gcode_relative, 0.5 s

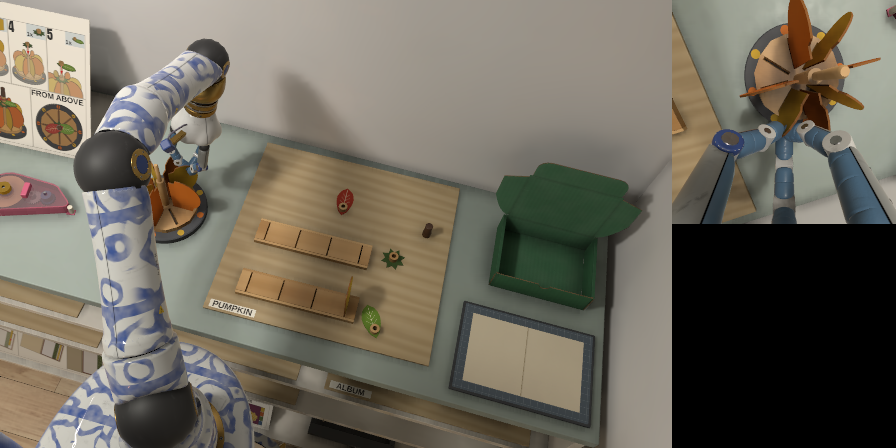R 551 159 110, -21 16 -97, 70 71 -3, 0, tips 0 -8 146, 6 4 145, -6 4 145. Base. Camera -142 -243 1145, 53 8 -85, 25 -97 7

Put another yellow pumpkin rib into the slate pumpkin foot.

G91 G1 X0.0 Y-0.3 Z-8.2 A0.0 B0.0 C0.0 S7.0
M100 (index) 1.1 -1.0 1.0
M100 (middle) -1.1 -0.2 0.9
